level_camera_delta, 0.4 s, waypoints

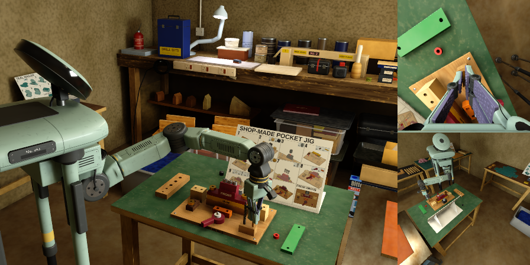R 216 762 1137, -1 100 0, -85 -1 -53, 5. Base. Camera 1691, 1 36 93, 100 -2 0

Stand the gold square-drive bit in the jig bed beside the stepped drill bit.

R500500500500500500510 B500500500
